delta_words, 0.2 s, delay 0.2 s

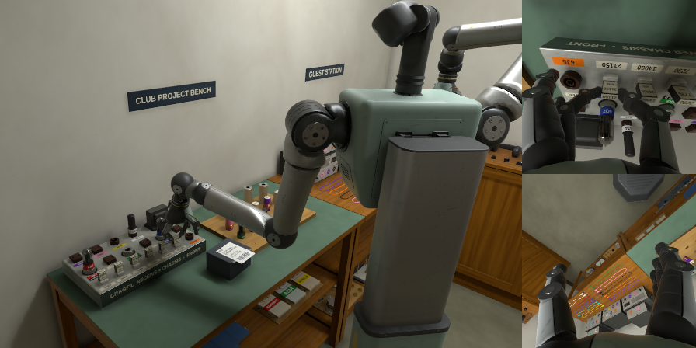R 653 344 1365, 0 100 0, -99 0 -14, 126, tips 0 -75 145, 23 74 147, 0 74 147, -23 74 147. L -277 749 1190, -18 97 18, -66 2 -76, 18, tips 0 20 144, 23 -78 145, 0 -16 145, -23 -77 145. Base. Camera 845, 1 38 92, 100 -4 0

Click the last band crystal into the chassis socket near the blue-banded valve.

R right 0 L right 6 up 22 away 6 tipaway 0 open 2t500502499i500500500m500499499r500500500 B500500500
